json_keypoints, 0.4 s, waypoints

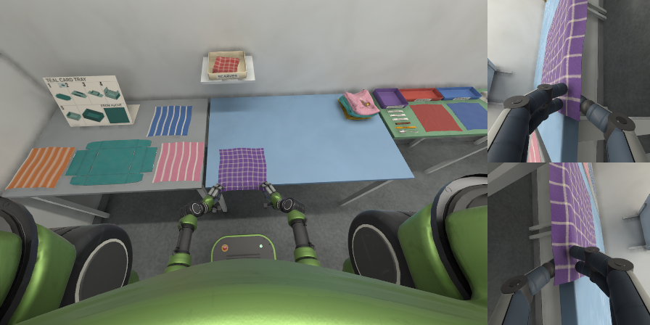R 430 -126 759, 81 50 -31, 37 0 93, 6, tips 0 -11 145, 12 9 146, -12 15 147. L 428 110 759, 79 -53 -31, -37 1 -93, 5, tips 0 9 145, 12 -10 146, -12 -14 147. Base. Camera 95 -3 1673, 48 -2 -88, -4 -100 0
{"right": {"points": [333.2, -186.3, 796.5, 425.2, -126.1, 746.8, 434.6, -126.2, 770.7], "thumb": [0.0, -10.6, 144.8], "index": [11.5, 9.4, 145.9], "middle": [-11.5, 15.1, 146.6]}, "left": {"points": [333.1, 173.3, 797.0, 423.2, 109.9, 748.0, 432.2, 109.8, 770.9], "thumb": [0.0, 9.4, 144.8], "index": [11.5, -10.3, 146.2], "middle": [-11.5, -14.2, 147.0]}, "base": [0.0, 0.0, 0.000]}

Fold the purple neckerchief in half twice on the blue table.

{"right": {"points": [335.7, -186.3, 804.2, 425.9, -125.9, 751.0, 437.0, -126.1, 777.3], "thumb": [0.0, -13.5, 145.9], "index": [11.5, 11.9, 146.9], "middle": [-11.5, 13.1, 146.6]}, "left": {"points": [335.4, 172.2, 804.9, 423.7, 108.8, 752.1, 434.5, 108.6, 778.0], "thumb": [0.0, 13.6, 145.3], "index": [11.5, -11.8, 146.2], "middle": [-11.5, -11.5, 146.4]}, "base": [0.2, 0.1, 0.000]}
